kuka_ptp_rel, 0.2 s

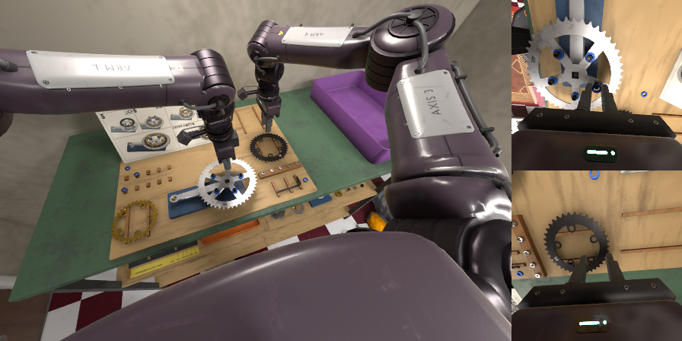R joints 110 27 -121 67 -76 24 39, 601 -237 937, -1 0 -100, 100 -1 -1, 34. L joints 115 1 -112 87 -70 26 86, 464 -46 952, 0 1 -100, 100 0 0, 17. Torso joints 689. Base. Camera 124 -27 1388, 53 -19 -83, -33 -94 0

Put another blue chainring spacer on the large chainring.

R: PTP_REL {A1 -2.46, A2 -0.74, A3 0.69, A4 -4.88, A5 -0.15, A6 -0.36, A7 6.36}
L: PTP_REL {A1 -0.15, A2 -0.44, A3 0.29, A4 0.03, A5 -0.06, A6 -0.22, A7 0.52}
L: GRIP(0.0)
